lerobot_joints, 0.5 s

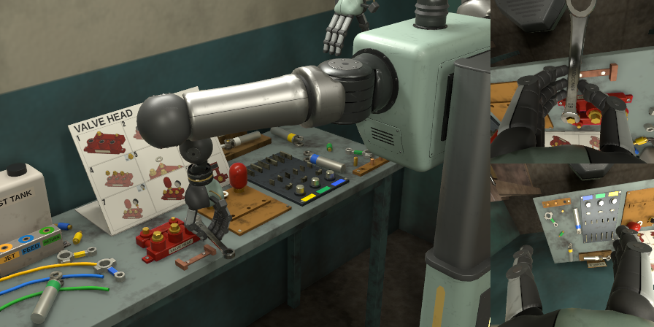R joints 151 35 -133 110 -74 44 62, 475 -240 396, 0 0 -100, 0 100 0, 126, tips 0 -75 145, 23 74 147, 0 74 147, -23 74 147. L joints 93 74 -114 121 -69 -6 35, 381 353 60, -2 -8 -100, 17 98 -8, 13, tips 0 17 144, 23 -14 146, 0 -14 146, -23 -15 146. Torso joints 784. Base. Camera -693 1105 873, 70 -57 -43, -64 -77 -3
{"right_j1.pos": 151.4, "right_j2.pos": 35.4, "right_j3.pos": -132.7, "right_j4.pos": 109.9, "right_j5.pos": -74.2, "right_j6.pos": 43.5, "right_j7.pos": 61.9, "right_grip.pos": 100, "right_thumb_x.pos": 0.0, "right_thumb_y.pos": -75.3, "right_thumb_z.pos": 145.1, "right_index_x.pos": 23.0, "right_index_y.pos": 73.7, "right_index_z.pos": 146.7, "right_middle_x.pos": 0.0, "right_middle_y.pos": 73.7, "right_middle_z.pos": 146.7, "right_ring_x.pos": -23.0, "right_ring_y.pos": 73.7, "right_ring_z.pos": 146.7, "left_j1.pos": 93.2, "left_j2.pos": 74.2, "left_j3.pos": -114.2, "left_j4.pos": 121.4, "left_j5.pos": -68.7, "left_j6.pos": -6.0, "left_j7.pos": 35.0, "left_grip.pos": 11, "left_thumb_x.pos": 0.0, "left_thumb_y.pos": 16.8, "left_thumb_z.pos": 143.9, "left_index_x.pos": 23.0, "left_index_y.pos": -14.0, "left_index_z.pos": 146.0, "left_middle_x.pos": 0.0, "left_middle_y.pos": -14.2, "left_middle_z.pos": 146.3, "left_ring_x.pos": -23.0, "left_ring_y.pos": -14.6, "left_ring_z.pos": 146.4, "t1.pos": 784.2, "forward.pos": 0.0, "left.pos": 0.0, "turn_left.pos": 0.0}

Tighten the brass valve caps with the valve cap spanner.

{"right_j1.pos": 151.4, "right_j2.pos": 35.4, "right_j3.pos": -132.7, "right_j4.pos": 109.9, "right_j5.pos": -74.2, "right_j6.pos": 43.5, "right_j7.pos": 61.9, "right_grip.pos": 100, "right_thumb_x.pos": 0.0, "right_thumb_y.pos": -75.3, "right_thumb_z.pos": 145.1, "right_index_x.pos": 23.0, "right_index_y.pos": 73.6, "right_index_z.pos": 146.8, "right_middle_x.pos": 0.0, "right_middle_y.pos": 73.6, "right_middle_z.pos": 146.8, "right_ring_x.pos": -23.0, "right_ring_y.pos": 73.6, "right_ring_z.pos": 146.8, "left_j1.pos": 93.4, "left_j2.pos": 74.7, "left_j3.pos": -114.2, "left_j4.pos": 120.6, "left_j5.pos": -69.1, "left_j6.pos": -5.7, "left_j7.pos": 29.4, "left_grip.pos": 0, "left_thumb_x.pos": 0.0, "left_thumb_y.pos": -2.0, "left_thumb_z.pos": 135.1, "left_index_x.pos": 23.0, "left_index_y.pos": -4.5, "left_index_z.pos": 142.7, "left_middle_x.pos": 0.0, "left_middle_y.pos": -3.4, "left_middle_z.pos": 142.3, "left_ring_x.pos": -23.0, "left_ring_y.pos": -4.4, "left_ring_z.pos": 142.7, "t1.pos": 784.2, "forward.pos": -0.1, "left.pos": 0.0, "turn_left.pos": 0.0}
